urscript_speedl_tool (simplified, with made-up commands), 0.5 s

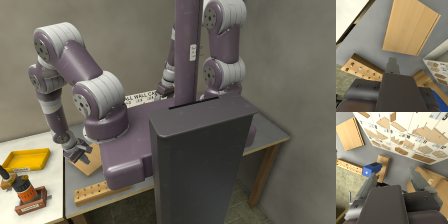R -39 582 895, -26 97 1, 63 16 76, 90. L -399 752 681, 15 96 22, 48 -27 84, 0. Base. Camera 1659, -1 57 82, 100 2 0

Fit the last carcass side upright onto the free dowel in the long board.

right: speedl(in_tool([0.004, -0.012, 0.001, -0.01, 0.00, 0.00]), a=5)
right: rq_move(10)
left: speedl(in_tool([0.005, -0.009, 0.001, -0.01, -0.01, 0.00]), a=5)
left: rq_move(255)
set_base([-0.013, 0.080, 0.001])
